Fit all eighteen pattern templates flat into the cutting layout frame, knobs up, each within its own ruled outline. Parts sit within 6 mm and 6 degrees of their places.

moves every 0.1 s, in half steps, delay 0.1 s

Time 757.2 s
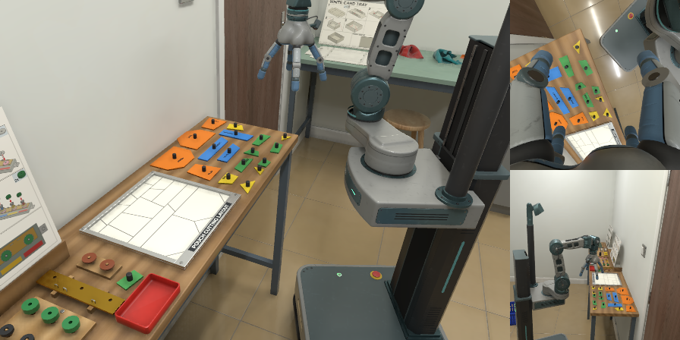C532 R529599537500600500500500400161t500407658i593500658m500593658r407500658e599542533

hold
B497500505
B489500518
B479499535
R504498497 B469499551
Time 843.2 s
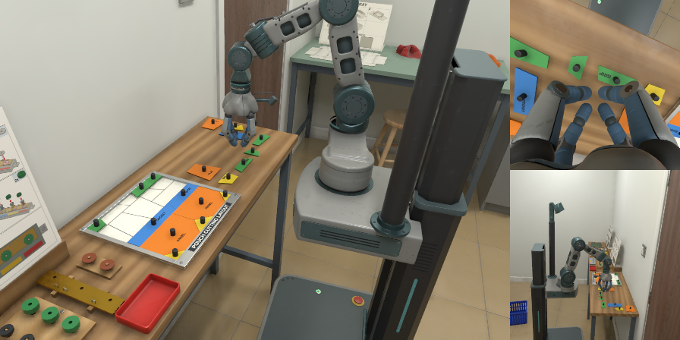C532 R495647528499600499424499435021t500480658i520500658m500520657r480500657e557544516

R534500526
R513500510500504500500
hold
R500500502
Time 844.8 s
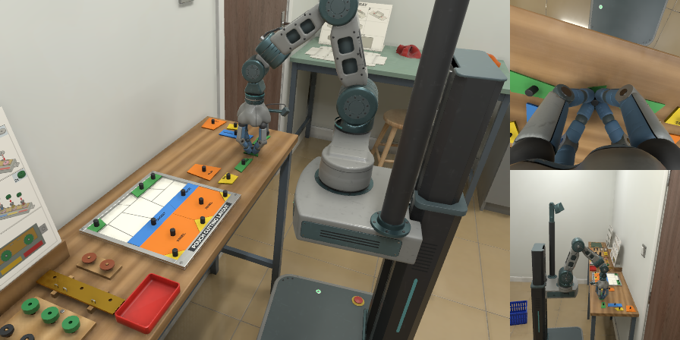C532 R501658533500600500420499440009t500486659i513500659m500515658r485500659e553545518

Rt500509494i486500491m500486492r514500491
R500494500t500514491i478500485m500478486r522500485
R500478498t500515491i477500485m500477486r523500485
R491464491500504500500t500514492
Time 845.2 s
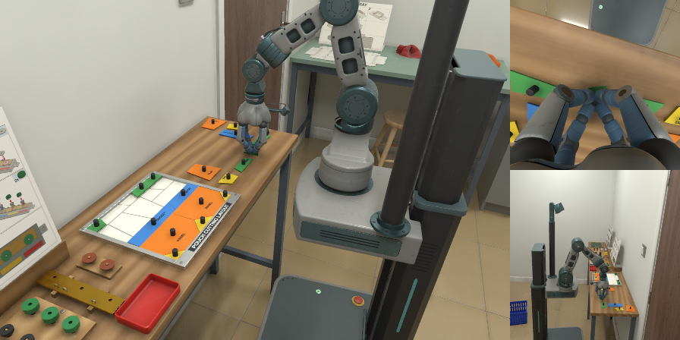C532 R501656532500600500420499440006t500488657i512500657m500513657r487500657e555545518

R475458479500512500500i478500486r522500487
R452464460500526498500
R429474439500538498500
R411486421500548500500e438512486
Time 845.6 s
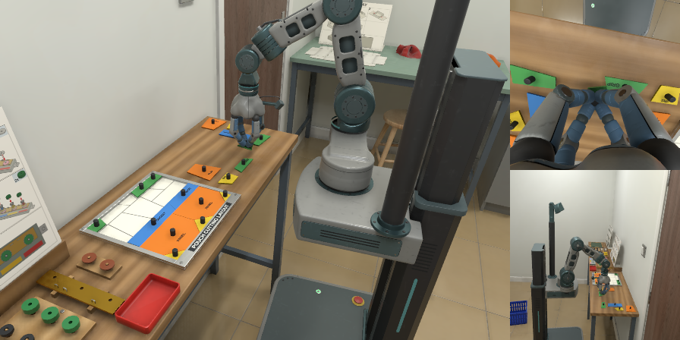C532 R490649523500600500409500458006t500488657i512500657m500513657r487500657e551544516

R401494410500554500500e423516482
R399500407500558500500e412524476
R395502407500558500500e409522472
R397500407500558502500
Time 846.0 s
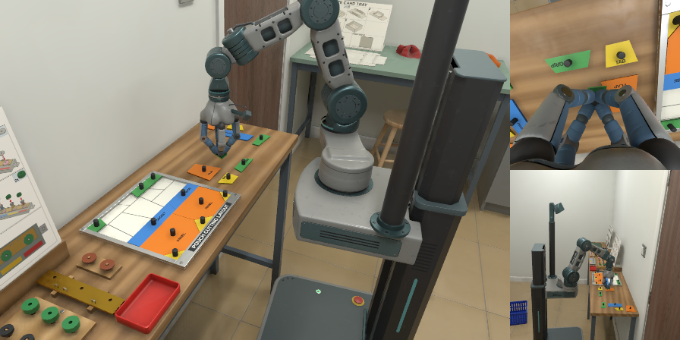C532 R471649506501600500400501493006t500488657i512500657m500513657r487500657e533548511

R395500407500558502500
R395500407498558502500
R397500409498558502500
R397500409500558502500
